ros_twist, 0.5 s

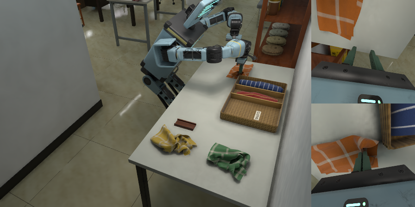R 542 8 846, 1 0 -100, -4 -100 0, 2. L 422 213 913, 0 0 -100, -100 1 0, 40. Base. Camera 811 -1714 1825, -41 69 -60, 88 47 -7

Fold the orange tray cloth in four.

right_twist: {linear: {x: -0.022, y: -0.004, z: -0.043}, angular: {x: 0.00, y: 0.00, z: -0.07}}
right_gripper: {position: 0.000}
left_twist: {linear: {x: 0.000, y: 0.000, z: 0.000}, angular: {x: 0.00, y: 0.00, z: 0.00}}
left_gripper: {position: 0.040}
cmd_vel: {linear: {x: 0.000, y: 0.000}, angular: {z: 0.000}}
